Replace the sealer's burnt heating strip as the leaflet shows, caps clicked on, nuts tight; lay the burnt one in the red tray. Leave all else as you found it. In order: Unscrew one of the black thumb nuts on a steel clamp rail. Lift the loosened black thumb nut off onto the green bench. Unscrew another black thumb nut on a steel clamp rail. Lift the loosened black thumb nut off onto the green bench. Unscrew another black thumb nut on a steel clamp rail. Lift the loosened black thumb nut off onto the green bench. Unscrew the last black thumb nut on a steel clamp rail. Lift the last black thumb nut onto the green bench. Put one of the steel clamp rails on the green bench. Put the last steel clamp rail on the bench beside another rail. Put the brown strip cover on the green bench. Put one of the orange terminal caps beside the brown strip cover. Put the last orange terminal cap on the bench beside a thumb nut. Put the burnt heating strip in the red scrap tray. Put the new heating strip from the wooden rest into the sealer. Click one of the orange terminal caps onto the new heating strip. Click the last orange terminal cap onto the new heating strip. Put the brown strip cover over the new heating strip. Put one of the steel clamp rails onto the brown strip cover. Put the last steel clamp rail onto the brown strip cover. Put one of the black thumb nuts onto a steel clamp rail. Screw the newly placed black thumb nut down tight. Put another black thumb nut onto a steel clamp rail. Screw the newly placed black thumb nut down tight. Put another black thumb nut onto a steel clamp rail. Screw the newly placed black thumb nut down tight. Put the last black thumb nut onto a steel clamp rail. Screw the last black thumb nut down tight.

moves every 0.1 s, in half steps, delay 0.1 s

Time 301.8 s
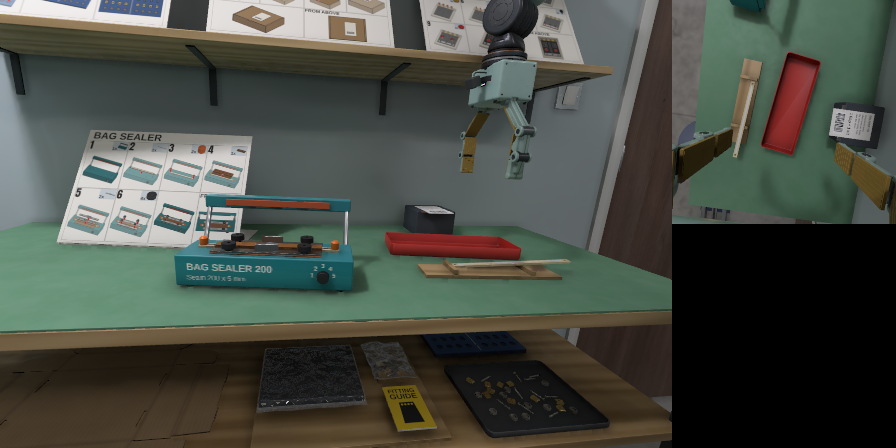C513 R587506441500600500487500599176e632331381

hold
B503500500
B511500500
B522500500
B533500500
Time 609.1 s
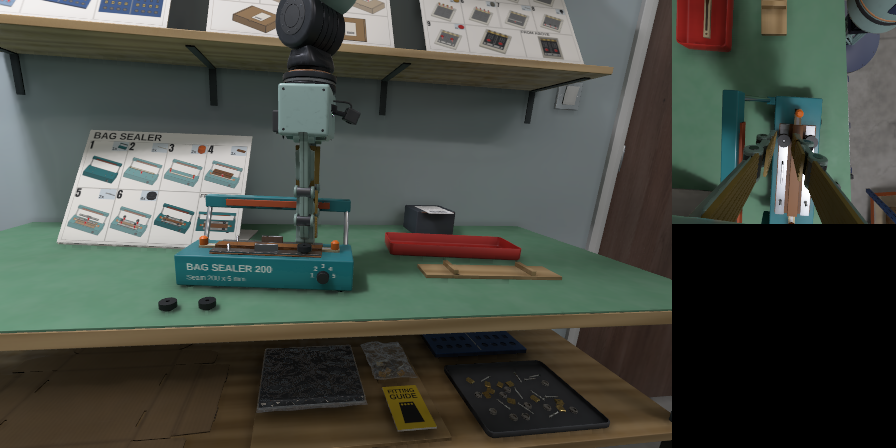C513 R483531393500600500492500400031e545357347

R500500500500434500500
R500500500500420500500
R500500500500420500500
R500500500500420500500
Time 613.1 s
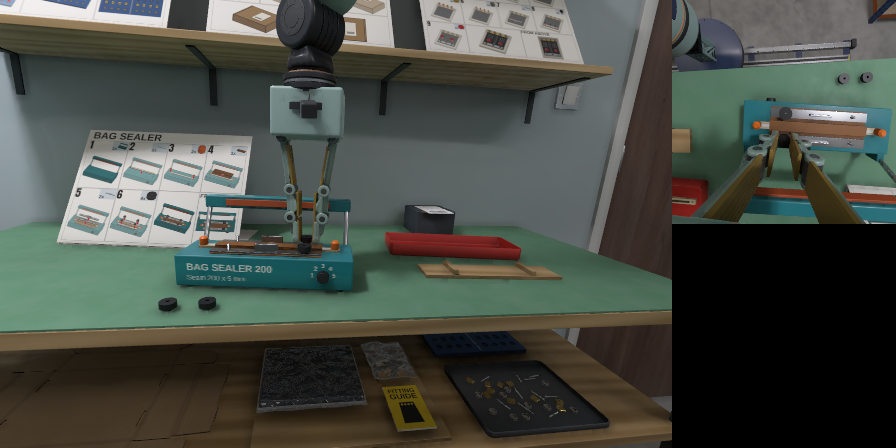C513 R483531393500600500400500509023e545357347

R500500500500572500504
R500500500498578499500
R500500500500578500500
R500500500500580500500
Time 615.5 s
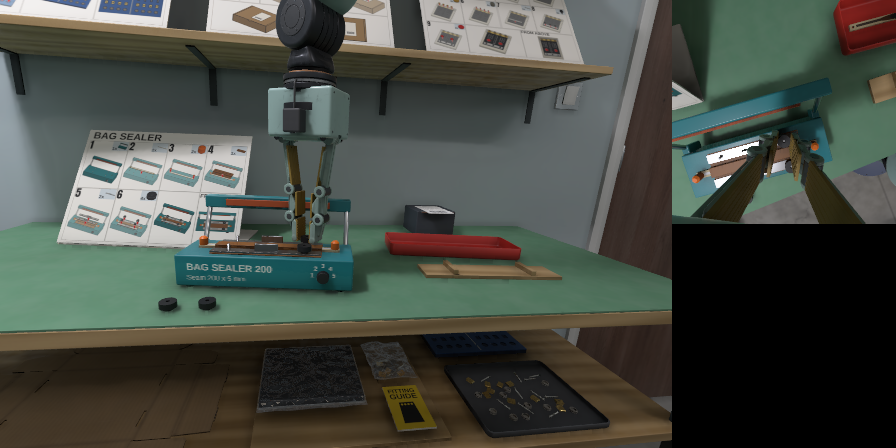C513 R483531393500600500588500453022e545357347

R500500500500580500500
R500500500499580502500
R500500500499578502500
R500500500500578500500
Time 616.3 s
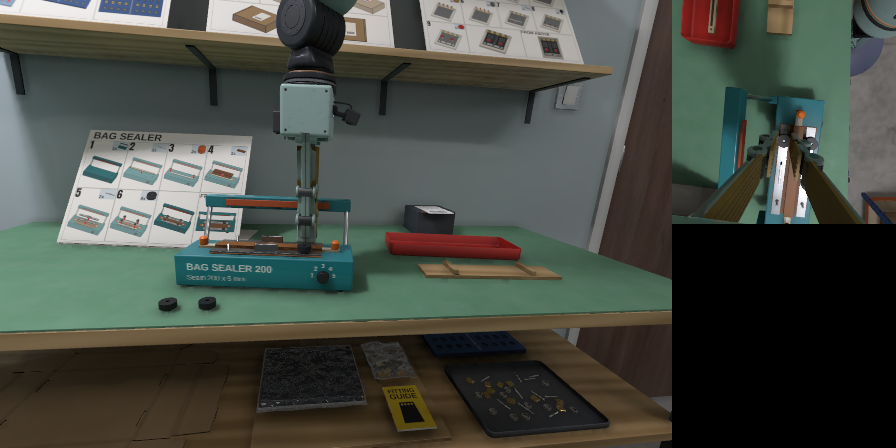C513 R484531393500600500494500400022e545357347

hold
R500500500500500500510
R500500500500500500508
hold
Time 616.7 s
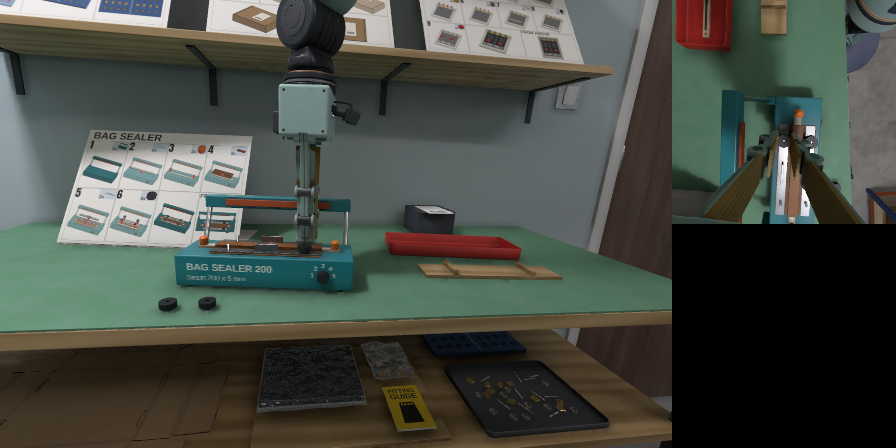C513 R484531393500600500492500400025e545357347

hold
R500500500500498500500
R500500500500476500500
R500500500500444500500
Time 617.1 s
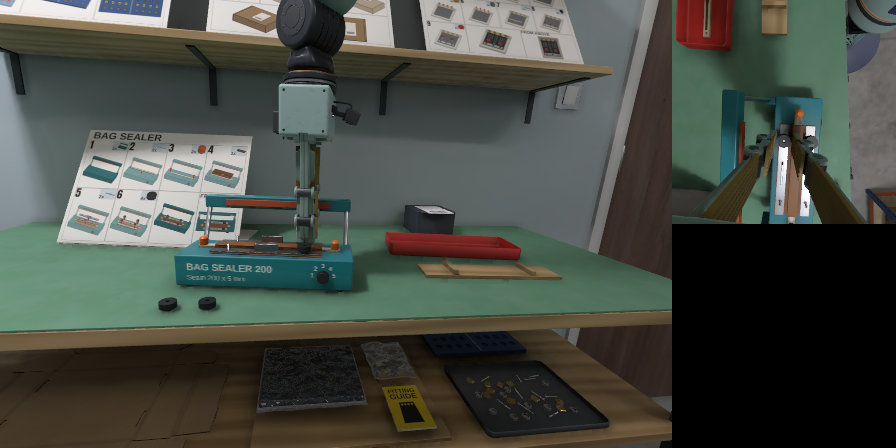C513 R484531393500600500495500400031e545357347

R500500500500424500500
R500500500500420500500
R500500500500420500500
R500500500500420500500
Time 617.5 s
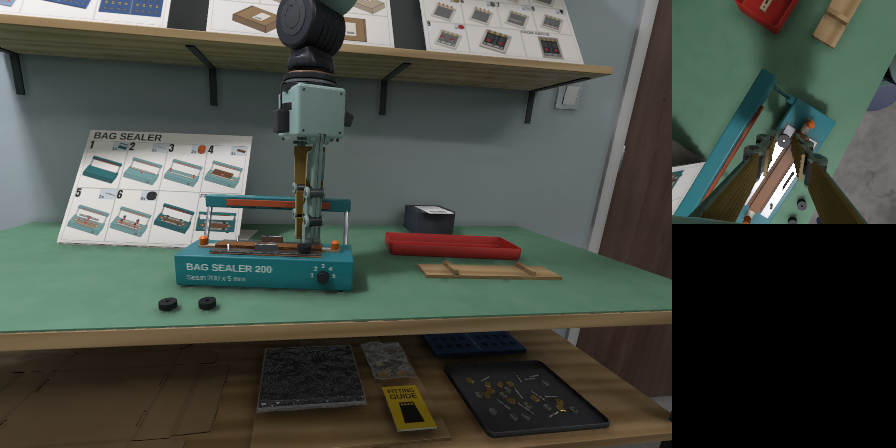C513 R484531393500600500548500412031e545357347

R500500500500420500500
R500500500500422500500
R500500500500422500500
R500500500500420500500
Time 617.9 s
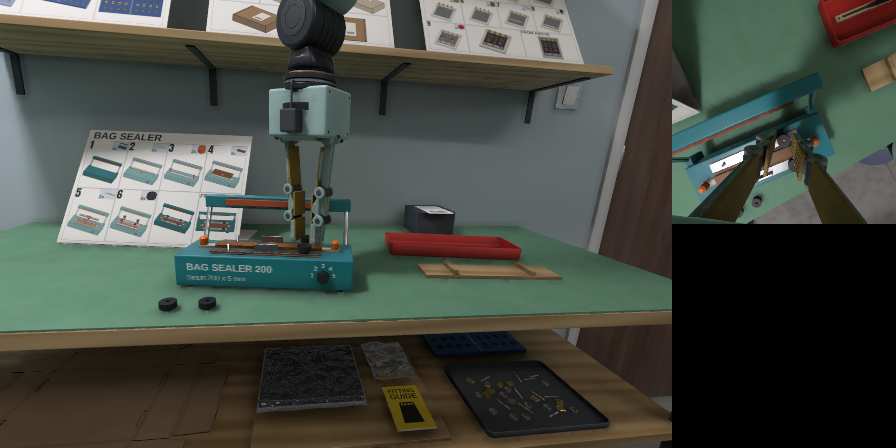C513 R484531393500600500589500455031e545357347

R500500500500420500500
R500500500500420500500
R500500500500422500500
R500500500500422500500
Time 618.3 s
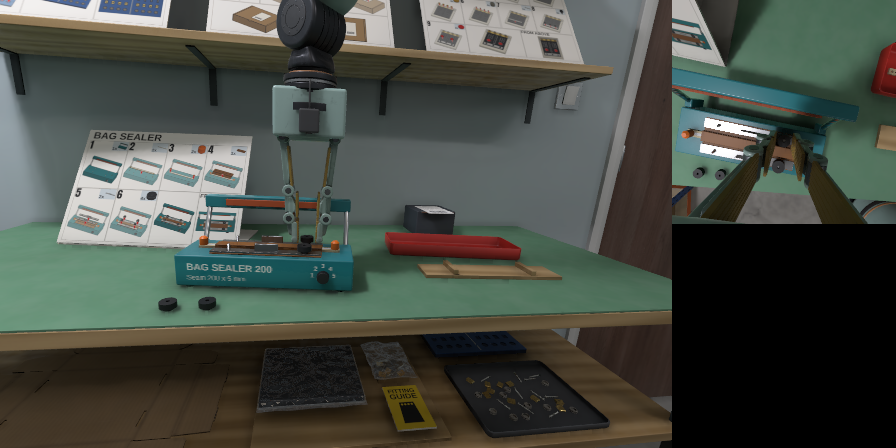C513 R484531393500600500599500514031e545357347

R500500500500420500500
R500500500500420500500
R500500500500422500500
R500500500500422500500
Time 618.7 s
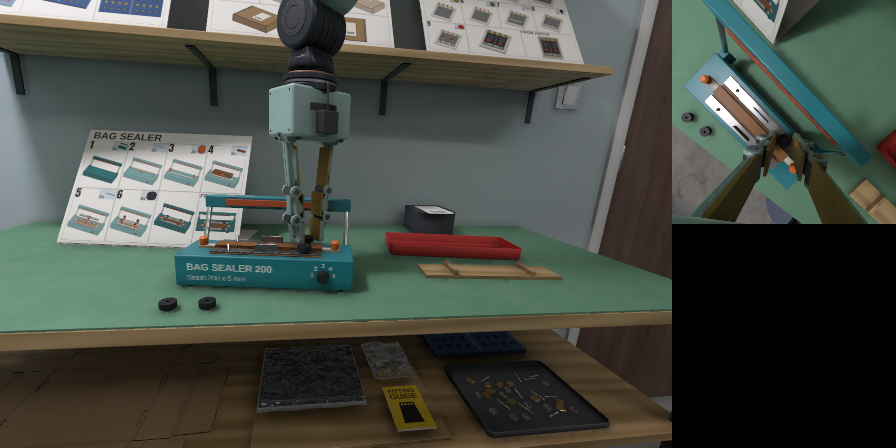C513 R484531393500600500574500568031e545357347

R500500500500420500500
R500500500500420500500
R500500500500420500500
R500500500502420501500
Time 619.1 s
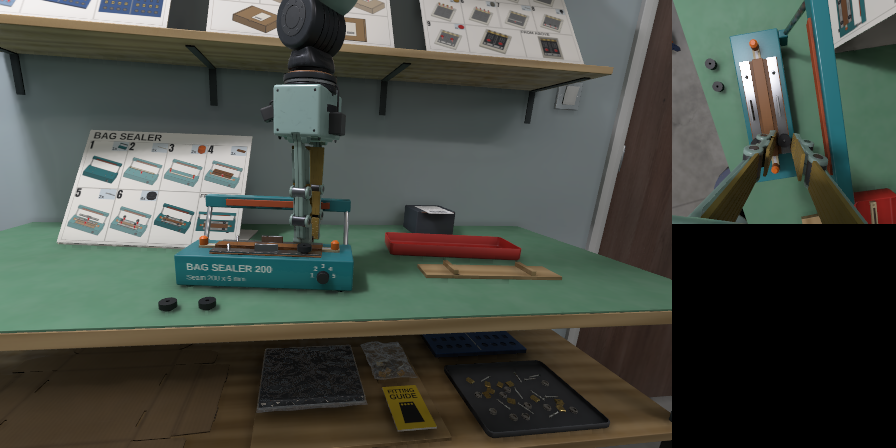C513 R484531393500600500522500598031e545357347

R500500500502422501500
R500498500500422500500
R499500502500420500500
R500500500500420500500
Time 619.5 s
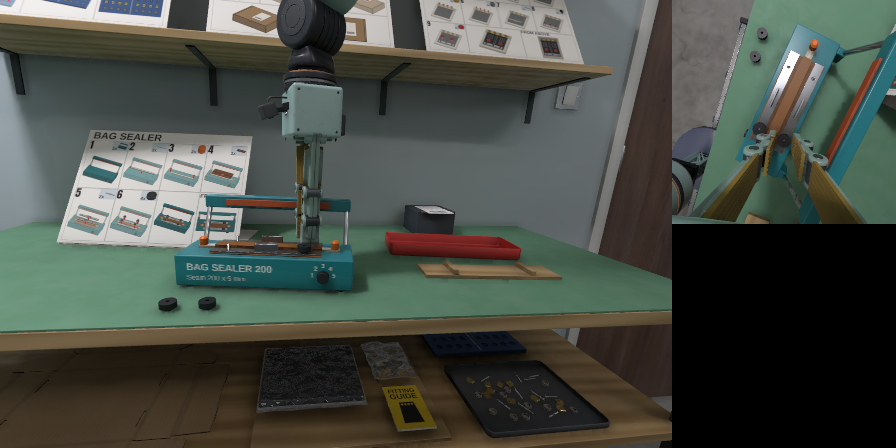C513 R483531393500600500463500593031e545357347

R500500500500422500500
R500500500500422500500
R500500500500420500500
R500500500500420500500
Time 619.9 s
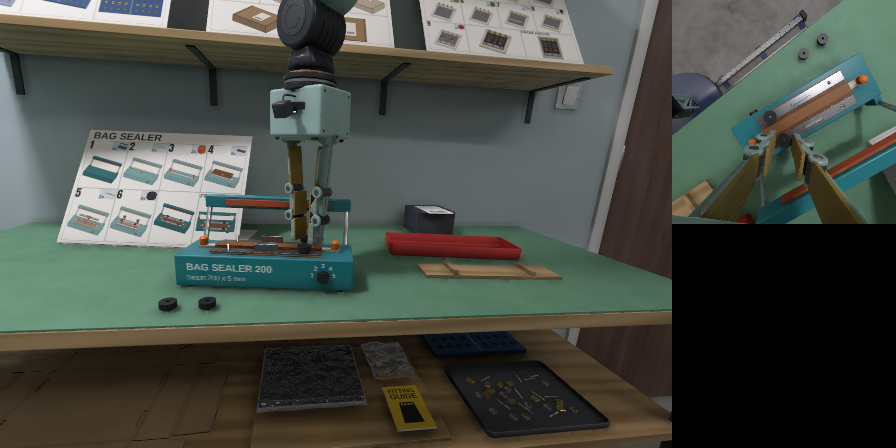C513 R483531393500600500417500555031e545357347

R500500500500422500500
R500500500500440500500
R500500500500470500500
hold
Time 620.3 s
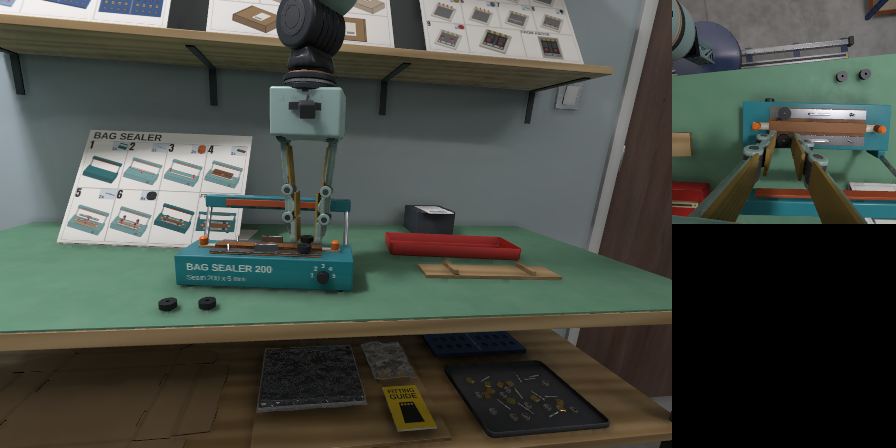C513 R483531393500600500400500509031e545357347

hold
R500500500500502500487
hold
hold
hold
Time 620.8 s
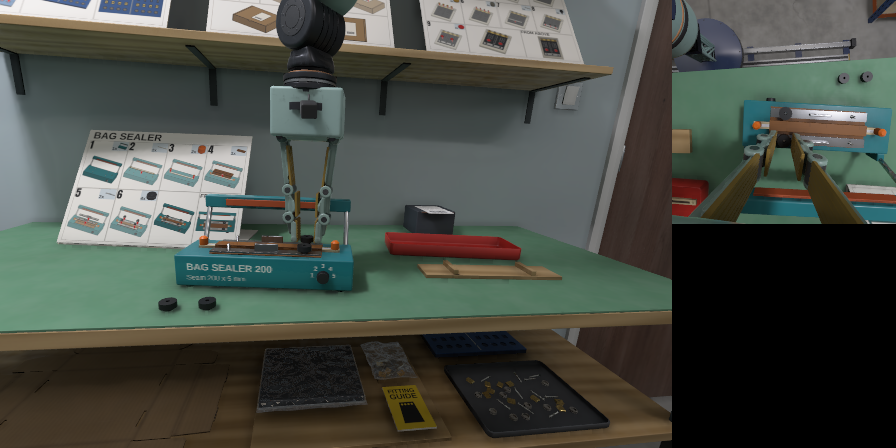C513 R483531393500600500400500508024e545357347

R500500500500506500500
R500500500500534500500
R500500500500562500493
R500500500500578500504
